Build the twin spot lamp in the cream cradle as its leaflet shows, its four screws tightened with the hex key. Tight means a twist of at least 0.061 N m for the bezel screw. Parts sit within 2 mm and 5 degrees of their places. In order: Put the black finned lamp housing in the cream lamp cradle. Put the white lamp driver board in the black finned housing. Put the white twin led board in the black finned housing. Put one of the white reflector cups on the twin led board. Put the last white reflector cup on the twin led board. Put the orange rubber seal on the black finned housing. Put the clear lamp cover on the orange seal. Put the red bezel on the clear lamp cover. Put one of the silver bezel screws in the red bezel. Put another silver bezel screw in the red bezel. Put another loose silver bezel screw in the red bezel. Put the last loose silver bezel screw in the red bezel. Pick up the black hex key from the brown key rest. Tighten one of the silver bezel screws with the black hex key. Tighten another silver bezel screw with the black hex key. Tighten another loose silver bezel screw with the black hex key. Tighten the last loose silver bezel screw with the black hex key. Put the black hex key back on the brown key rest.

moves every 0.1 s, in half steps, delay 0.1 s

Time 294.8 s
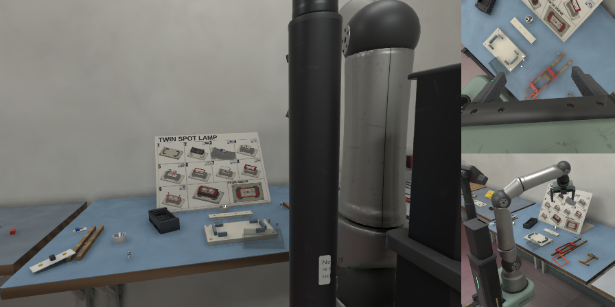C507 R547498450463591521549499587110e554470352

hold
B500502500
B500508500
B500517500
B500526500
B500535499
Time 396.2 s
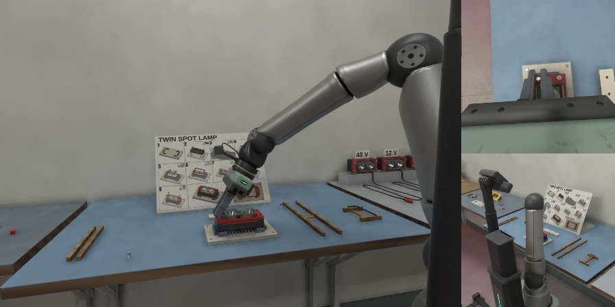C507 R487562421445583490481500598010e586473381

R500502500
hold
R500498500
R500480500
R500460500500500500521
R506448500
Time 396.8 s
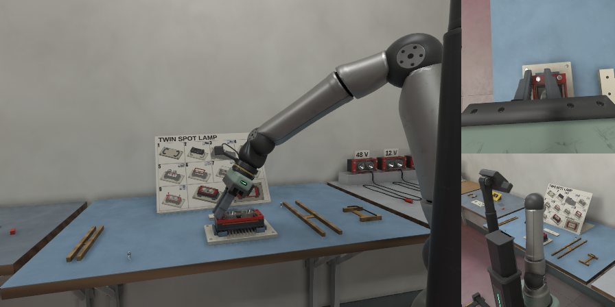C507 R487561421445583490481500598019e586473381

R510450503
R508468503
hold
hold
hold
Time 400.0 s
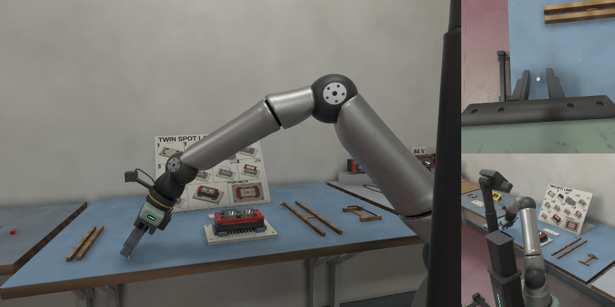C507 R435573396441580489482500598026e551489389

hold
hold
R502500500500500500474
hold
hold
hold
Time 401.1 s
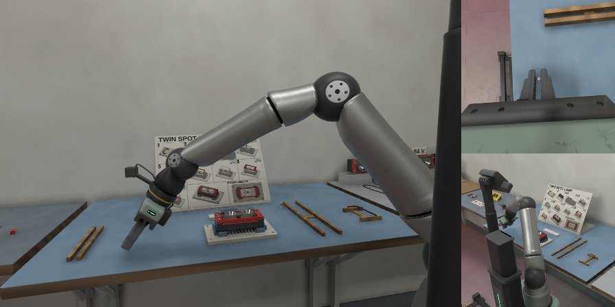C507 R435568396441580489482500598008e552488388

R500454500
R500468500
R500486500
hold
hold
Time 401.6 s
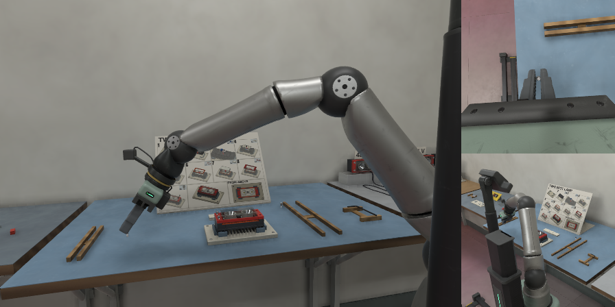C507 R435560396441580489482500598008e554486386

hold
R506476504
R515452507
R540444519
R563454531
R579470538
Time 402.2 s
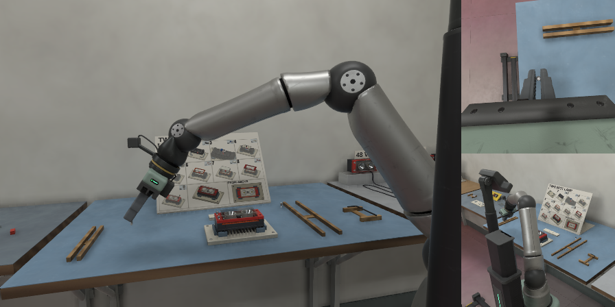C507 R439552398441580489482500598008e559483385

R585490539
R588498543
R588500543
R588502543
R590500541
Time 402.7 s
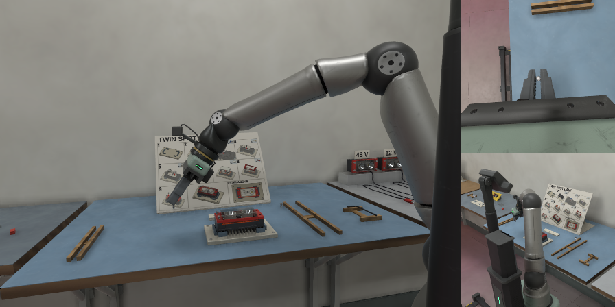C507 R462548410441580489482500598008e577475382

R590500543
R588500543
R588500543
R590500543
R590502543
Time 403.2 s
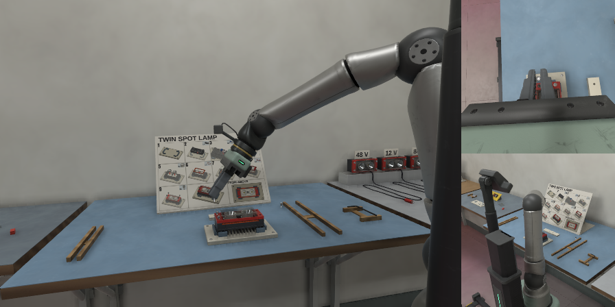C507 R487548422441580489482500598008e590472376

R588504543
R583516539
R577530536
R552544526
R527548514
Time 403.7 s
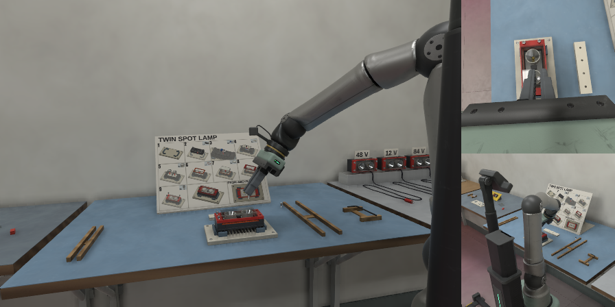C507 R510551433441580489482500598008e596471373

R510532505
hold
hold
hold
R498506500
R498514500
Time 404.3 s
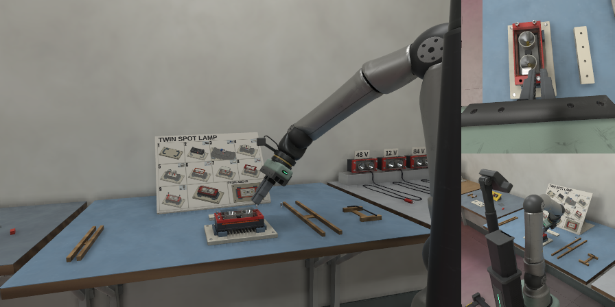C507 R514558435441580489482500598008e595471375

R500516500
R500512500
hold
R500502500
hold
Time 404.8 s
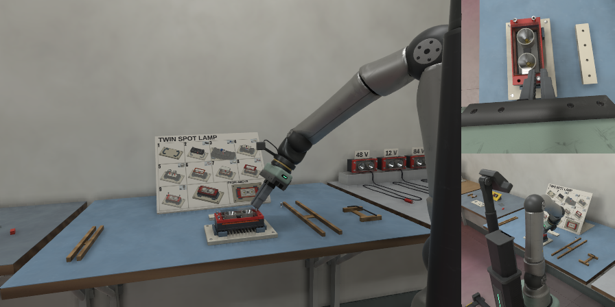C507 R514561435441580489482500598008e594471376

hold
R500504500
R500506500500500500515
R500504500500500500504
R500498500
R500480500
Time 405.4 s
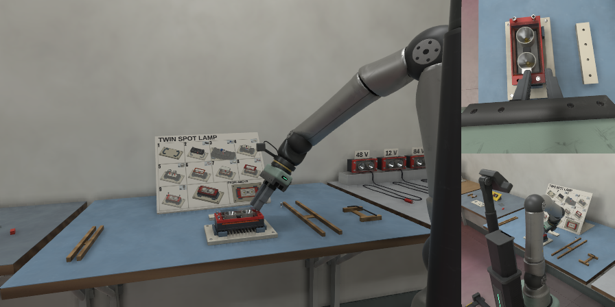C507 R514562435441580489482500598012e594471377

R502460500500500500529
R506450502
R510450501
R508468501
R502488500
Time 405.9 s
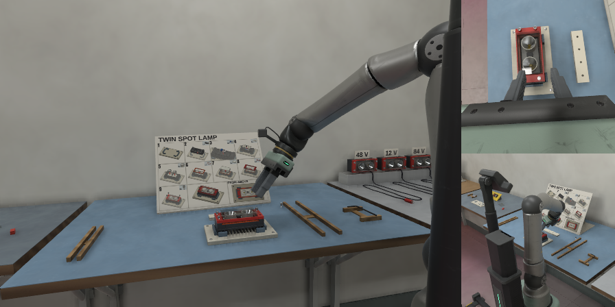C507 R515551435441580489482500598041e597471372

hold
hold
hold
hold
R514500523500502500500
R528500548500506498500
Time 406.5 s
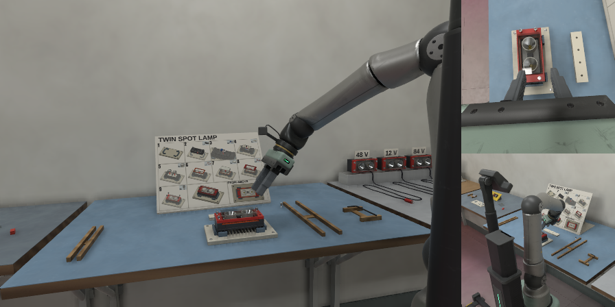C507 R515550435441580489482500598041e597471371

R539502567500510498500
R546502579500512498500
R551500586500514498500
R553500586500514498500
R553502584500514500500
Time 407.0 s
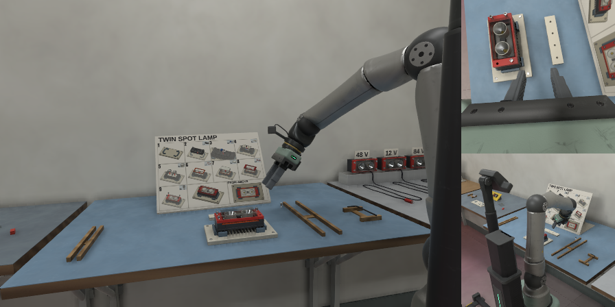C507 R526550454442581495491500600041e596472380

R551506584500512500500
R549518580502512498500
R544534573502514498500
R530546550500512498500
R516548527500508498500
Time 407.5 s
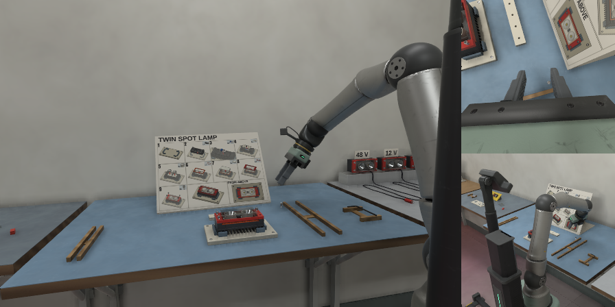C507 R540554476442582502504500600041e595475393

R505530508
hold
hold
R500500500
R500504500500502500485
